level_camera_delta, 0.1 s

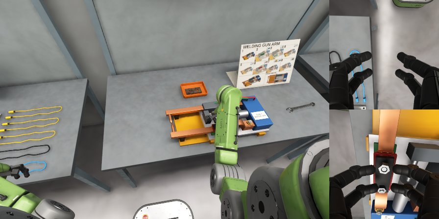R 296 718 412, 17 98 4, -27 0 96, 27, tips 19 -21 130, 18 22 131, -18 19 130, -18 -19 130. L -566 660 115, 0 100 0, 16 0 -99, 45, tips 19 31 146, 18 -31 146, -18 -31 147, -18 31 146. Base. Head -9 54. Camera 825, 0 81 58, 100 0 0

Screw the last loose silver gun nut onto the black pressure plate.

R496500508500439500499t500500500i500500500m500502501r500499500 L500500500500500500501i500499500m500499500r500500500 B500500500
